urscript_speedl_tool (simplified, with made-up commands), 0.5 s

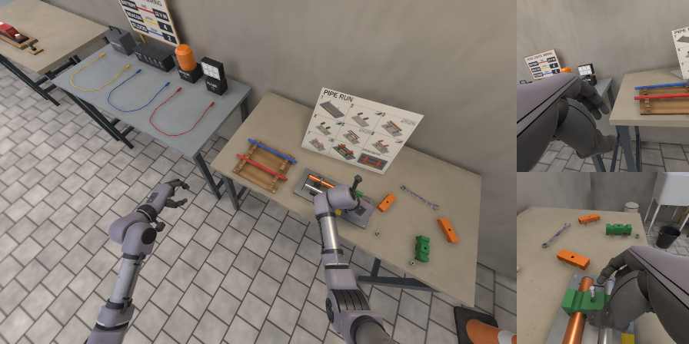R 416 777 254, 26 84 47, 76 12 -63, 26, tips 15 18 125, 23 75 126, 5 43 74, -11 40 70, -27 38 59. L -282 701 264, 45 83 33, 0 37 -93, 34, tips 14 -22 124, 23 -71 125, 5 -71 126, -11 -40 66, -27 -37 60. Base. Head 0 63. Camera 853, 0 89 45, 100 0 0

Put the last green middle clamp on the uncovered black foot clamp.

right: speedl(in_tool([0.037, 0.056, -0.110, 0.11, -0.06, -0.23]), a=5)
right: rq_move(186)
right: set_thumb([0.000, 0.000, 0.000])
right: set_index([0.000, 0.000, 0.000])
right: set_middle([0.000, 0.000, 0.000])
right: set_ring([0.000, 0.000, -0.003])
right: set_little([0.000, 0.000, 0.000])
left: speedl(in_tool([0.000, 0.000, 0.000, 0.00, 0.00, 0.00]), a=5)
left: rq_move(166)
left: set_thumb([0.000, 0.000, 0.000])
left: set_index([0.000, 0.000, 0.000])
left: set_middle([0.000, 0.000, 0.000])
left: set_ring([0.000, 0.000, 0.000])
left: set_little([0.000, 0.000, 0.000])
set_base([0.000, 0.000, 0.000])
set_head([0.00, 0.00])
